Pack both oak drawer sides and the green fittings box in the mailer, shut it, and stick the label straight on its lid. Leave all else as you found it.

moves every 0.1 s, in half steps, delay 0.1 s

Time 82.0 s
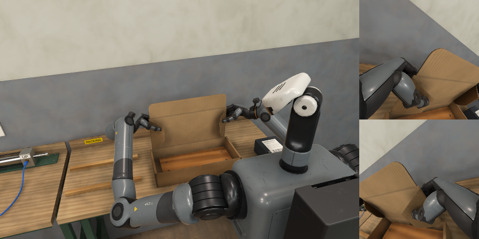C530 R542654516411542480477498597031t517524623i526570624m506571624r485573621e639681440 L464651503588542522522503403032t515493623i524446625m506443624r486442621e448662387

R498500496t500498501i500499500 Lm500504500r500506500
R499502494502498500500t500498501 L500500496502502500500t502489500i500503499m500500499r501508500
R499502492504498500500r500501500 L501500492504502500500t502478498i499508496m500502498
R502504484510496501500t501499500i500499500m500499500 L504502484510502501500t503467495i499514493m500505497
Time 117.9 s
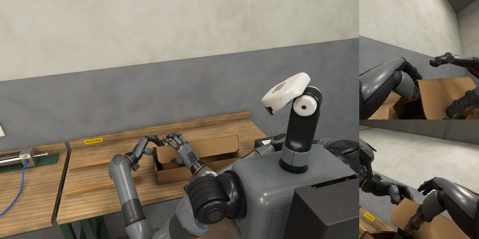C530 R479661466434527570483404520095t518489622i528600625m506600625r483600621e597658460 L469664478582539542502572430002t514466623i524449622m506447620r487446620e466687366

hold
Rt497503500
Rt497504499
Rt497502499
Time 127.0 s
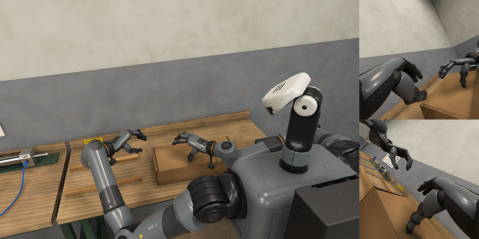C530 R492674480441571538441430540090t517493621i528600625m506600625r483600621e624649466 L448657473563565543470571437034t517478623i526428625m506428625r485427621e453674370

Re506562475
Re505566470
Re503566466
Rt500495500i500498500r500499500e500566462 Lt499502500i500498500m500499500r500499500
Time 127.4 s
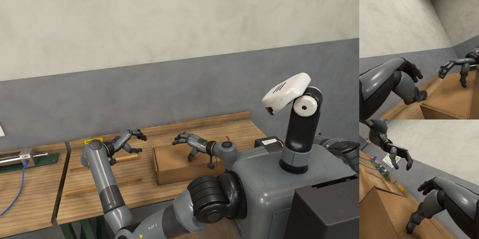C530 R492674480441571538441430540090t517493621i528600625m506600625r483600621e625658462 L448657473563565543470571437034t517478623i526428625m506428625r485427621e453674370

R504496500t500503501i499493500m500494499r501493500 L509498507502502502500t499507500i501493500m500493500r499493500
R506490503t501510501i499488500m500489500r501488500 L525498516504502504500t500513500i501488500m500487500r499488500
R513478507t501513500i499488500m500488500r501488500 L545496532505504509500t500517500i501484500m500484500r499486500
R531464507502500502500t500514500i499488500m500488500r501488500 L568492545509506513500t500518500i502483500m500483500r498483500
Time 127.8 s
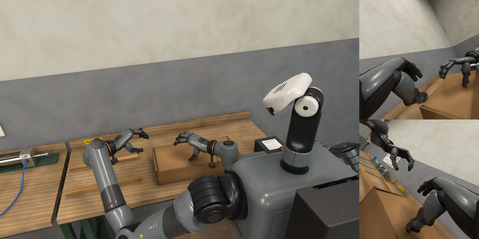C530 R493673480441572538440430540081t517497623i528592625m506595624r483593621e625665458 L450657474562565543468572438047t517484623i526421625m506421625r485421621e453674371

R558468504504496504500t500512500i499488500m500488500r501488500 L588488551511508515500t500516501i501484500m500484500r499485500
R580480504504494504500t500511500i499488500m500488500r501488500 L595486553513508515500t500511500r499489500
R594494505502494504500t500511500i500495500m500490500r500495500 L593486555513506515500
R598504505502494504500i500496500m500495500r500496500 L587488555513506513500
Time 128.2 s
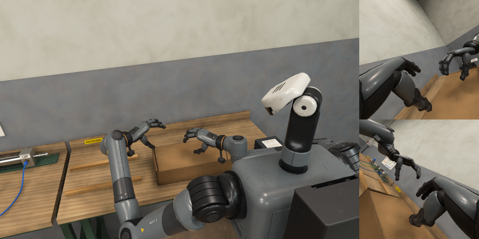C530 R504667481439570538441428537050t517512623i526577625m506579625r485577621e637662457 L467655485558568544457572446088t517505624i528401625m506401625r483402621e455675378

R600508506502494504500t500503500m500497500 L568492543509506511500
R602508506502492504500t500502500e597490433 L546494527507504509500
R602508506504492504500t500503500i500497500m500498500 L525496512
R602508504504494504500t500499500i500500499m500499500
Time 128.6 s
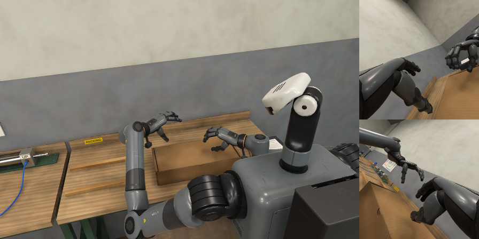C530 R526668483435567536442426534038t517519623i526573625m506573625r485574621e659661444 L482653495554570547448571453091t517507623i528400625m506400625r483400621e457675386

R602508504502494504500t500501500i500501500m500501500
R600508506502492504500m500501500
R602512506502494504500
R602514502504498504500 L500500500
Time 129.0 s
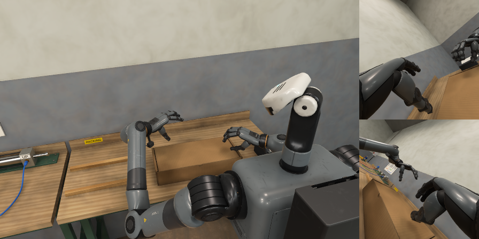C530 R548669484431564533443423529037t517520623i526573625m506573625r485574621e674664423 L483653495553570547448571453091t517507623i528400625m506400625r483400621e457675386

R601518496503502506500
R599524490503508508500
R598528483503512508500
R596530481505514509500e476526377
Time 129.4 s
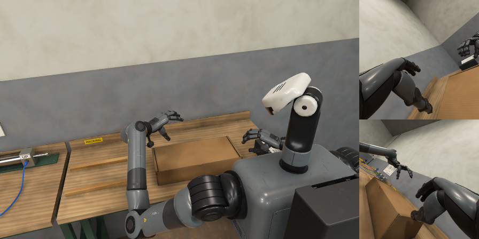C530 R570673483429560536446420528037t517521623i526573625m506573625r485574621e678669398 L483653495554570547448571453091t517507623i528400625m506400625r483400621e457675386

R596532481505514509500
R596532485505516509500
R591530491505520511500
R589530497507522511500
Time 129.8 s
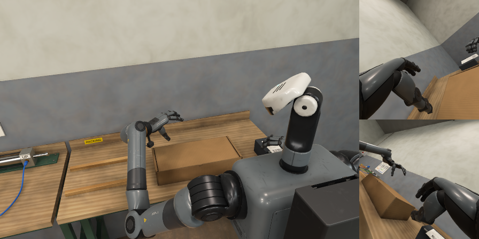C530 R591679479430554546454416529037t517521623i526573625m506573625r485574621e672673373 L483653495554570547448571453091t517507623i528400625m506400625r483400621e457675386

R582526502507524509500
R576524507507526509500
R558518508505522509500
R540514506503516506500
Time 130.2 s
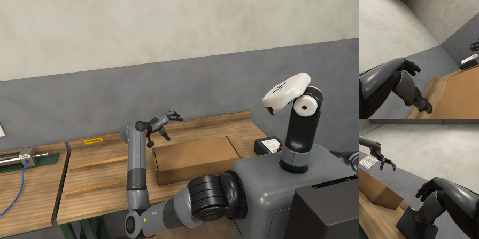C530 R609684479435547560466412531037t517521623i526573625m506573625r485574621e663676360 L483653495554570547448571453091t517507623i528400625m506400625r483400621e457675386

R522508502502510502500
hold
hold
hold
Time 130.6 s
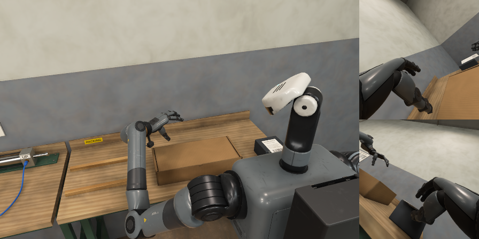C530 R615686480439544566470410533037t517521623i526573625m506573625r485574621e659678357 L483653495553570547448571453091t517507623i528400625m506400625r483400621e457675386

hold
hold
R502498502
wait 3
R493502505
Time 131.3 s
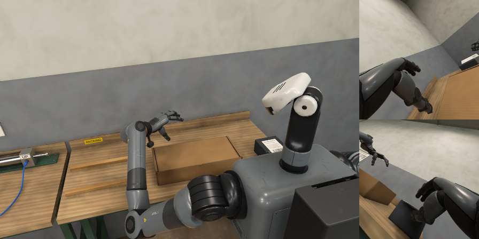C530 R615686480439544566470410533037t517521623i526573625m506573625r485574621e659678358 L483653495553570547448571453091t517507623i528400625m506400625r483400621e457675386

R489502513
R482504524
R475506532500500502500
R475506530
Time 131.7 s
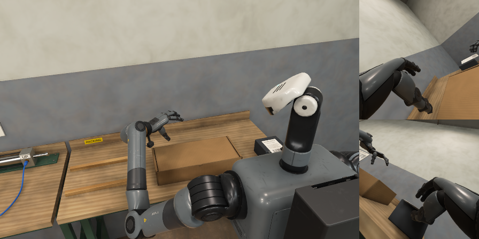C530 R612686484439544566471410533037t517521623i526573625m506573625r485574621e659680361 L483653495553570547448571453091t517507623i528400625m506400625r483400621e457675386

R479504526
R486502517
R493500507
R498500502
